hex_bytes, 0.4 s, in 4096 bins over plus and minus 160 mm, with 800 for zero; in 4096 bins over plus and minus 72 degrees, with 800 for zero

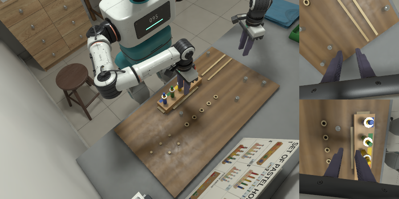R 51 812 550, 0 100 0, -53 0 85, 32. L 362 796 746, 0 100 0, -21 0 98, 36. Base. Camera 970, -11 84 53, 99 14 0

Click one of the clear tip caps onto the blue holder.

91770E9388037F836BBF1800800800800800800B8A800800800
